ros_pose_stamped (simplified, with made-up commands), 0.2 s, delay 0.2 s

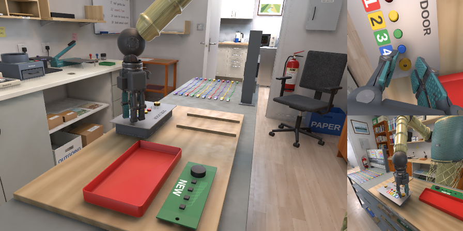R 806 152 91, 0 0 -100, -98 18 0, 38. Camera 235 671 367, 57 -74 -34, -78 -62 3
pose: {position: {x: 0.8064, y: 0.1522, z: 0.0911}, orientation: {x: -0.639, y: 0.770, z: 0.000, w: 0.000}}
gripper: {position: 0.0378}

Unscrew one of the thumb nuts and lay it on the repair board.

pose: {position: {x: 0.8060, y: 0.1527, z: 0.0912}, orientation: {x: -0.646, y: 0.763, z: 0.000, w: 0.000}}
gripper: {position: 0.0208}
